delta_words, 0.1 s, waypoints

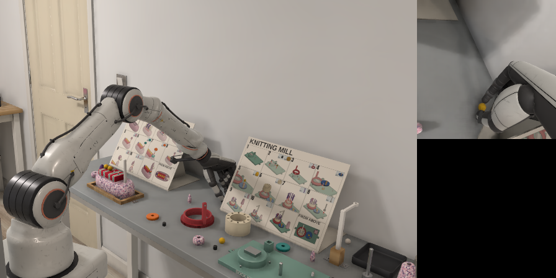R 90 710 1603, 36 91 -22, 50 1 86, 9, tips 21 44 177, 22 86 179, 9 61 105, -14 57 94, -30 55 84. Base. Camera 1552, 1 29 96, 100 -3 0

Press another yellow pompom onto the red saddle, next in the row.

R right 0 close 7t500505500i501493500m500500500r500501499l500500500
